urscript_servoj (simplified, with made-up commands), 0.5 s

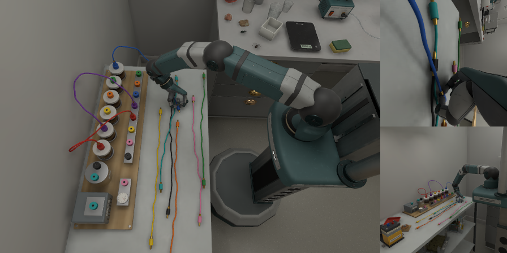R joints 30 82 55 86 117, 483 -218 3, -3 63 -77, -94 -28 -19, 3, tips 17 34 106, 18 59 107, 7 44 65. Torso joints 784. Base. Camera 477 358 994, -5 -44 -90, -100 -1 6
servoj([0.5240, 1.4307, 0.9546, 1.5043, 2.0469])
rq_move(248)
set_thumb([0.017, 0.034, 0.106])
set_index([0.018, 0.059, 0.107])
set_middle([0.007, 0.044, 0.065])
set_torso([0.784])
set_base([0.000, 0.000, 0.0000])

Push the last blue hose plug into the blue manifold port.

servoj([0.5155, 1.1164, 1.2591, 1.2882, 1.9372])
rq_move(255)
set_thumb([0.018, 0.043, 0.102])
set_index([0.020, 0.050, 0.103])
set_middle([0.007, 0.045, 0.062])
set_base([0.000, 0.000, -0.0002])
